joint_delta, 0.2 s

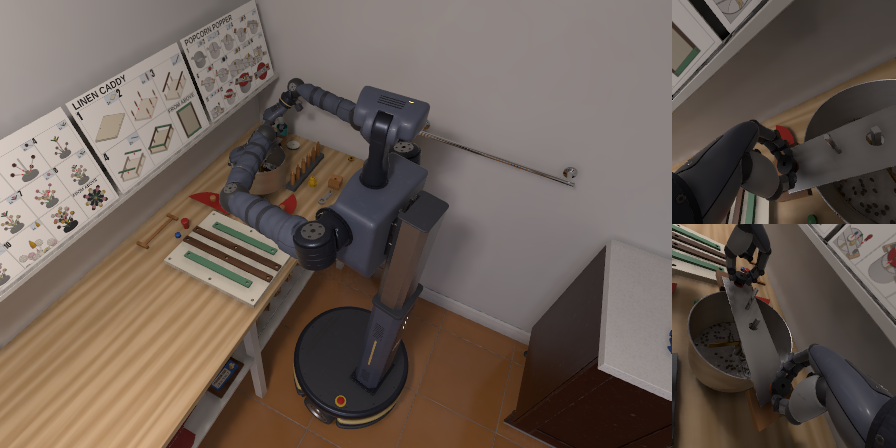R joints 77 34 -67 43 101 -70 -55, 702 -286 1002, -1 0 -100, 55 84 -1, 22, tips 15 29 123, 24 66 125, 6 66 124, -10 40 65, -21 39 58. L joints 80 0 -82 68 40 -95 91, 635 -38 1002, 0 0 -100, -89 -46 0, 21, tips 15 -28 124, 24 -64 126, 6 -64 125, -9 -40 64, -21 -39 57. Torso joints 741. Base. Camera -334 761 2090, 36 -56 -75, -79 -60 7

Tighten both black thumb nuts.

R497569443656420619787484t503522493i498488496m499489496r500500497l501500498 L503565489576525609361485t503478493i498511497m500511495r500500497l501500498 B500500500
